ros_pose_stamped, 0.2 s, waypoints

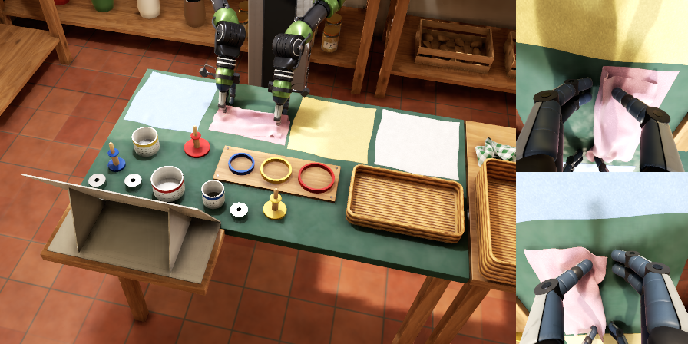R 415 -80 18, 0 0 -100, -100 0 0, 27, tips 0 -22 145, 12 22 147, -12 22 147. L 430 104 17, 0 0 -100, 100 0 0, 27, tips 0 23 145, 12 -22 147, -12 -22 147. Base. Camera 1642 294 1187, -63 -13 -76, -23 97 1
right_pose: {position: {x: 0.4154, y: -0.0797, z: 0.0178}, orientation: {x: 0.706, y: -0.708, z: -0.001, w: 0.002}}
right_gripper: {position: 0.0271}
right_thumb: {thumb_x: 0.0000, thumb_y: -0.0225, thumb_z: 0.1454}
right_index: {index_x: 0.0115, index_y: 0.0217, index_z: 0.1467}
right_middle: {middle_x: -0.0115, middle_y: 0.0218, middle_z: 0.1467}
left_pose: {position: {x: 0.4303, y: 0.1035, z: 0.0173}, orientation: {x: 0.707, y: 0.707, z: -0.001, w: 0.001}}
left_gripper: {position: 0.0272}
left_thumb: {thumb_x: 0.0000, thumb_y: 0.0226, thumb_z: 0.1452}
left_index: {index_x: 0.0115, index_y: -0.0218, index_z: 0.1466}
left_middle: {middle_x: -0.0115, middle_y: -0.0216, middle_z: 0.1465}
base: {forward: 0.0000, left: 0.0000, turn_left: 0.000}

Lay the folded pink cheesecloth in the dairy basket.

right_pose: {position: {x: 0.4196, y: -0.0799, z: 0.0160}, orientation: {x: 0.706, y: -0.708, z: -0.002, w: 0.004}}
right_gripper: {position: 0.0177}
right_thumb: {thumb_x: 0.0000, thumb_y: -0.0186, thumb_z: 0.1452}
right_index: {index_x: 0.0115, index_y: 0.0167, index_z: 0.1467}
right_middle: {middle_x: -0.0115, middle_y: 0.0168, middle_z: 0.1467}
left_pose: {position: {x: 0.4341, y: 0.1036, z: 0.0155}, orientation: {x: 0.707, y: 0.707, z: 0.002, w: -0.002}}
left_gripper: {position: 0.0175}
left_thumb: {thumb_x: 0.0000, thumb_y: 0.0183, thumb_z: 0.1451}
left_index: {index_x: 0.0115, index_y: -0.0168, index_z: 0.1466}
left_middle: {middle_x: -0.0115, middle_y: -0.0166, middle_z: 0.1465}
base: {forward: -0.0002, left: 0.0001, turn_left: 0.000}
